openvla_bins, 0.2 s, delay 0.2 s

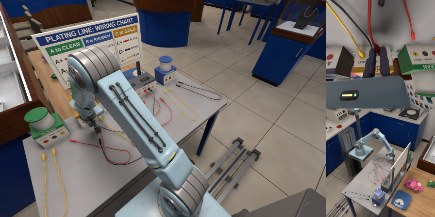R -384 85 781, -22 55 80, -57 59 -56, 10. Base. Camera 714, 0 -69 -73

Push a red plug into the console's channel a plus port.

154 111 144 129 140 140 0 128 128 128
